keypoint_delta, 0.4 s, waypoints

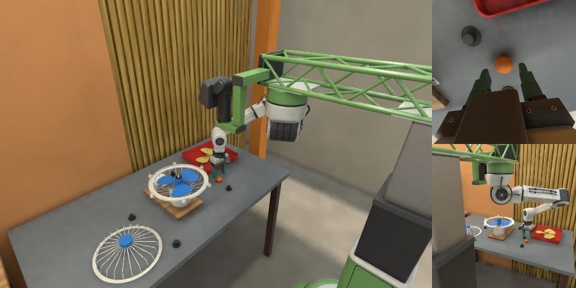R 11 821 1155, 0 100 0, 78 0 63, 52. Base. Camera 873, 0 48 88, 100 1 0

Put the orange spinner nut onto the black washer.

R500502500499501501499501501 B500500500
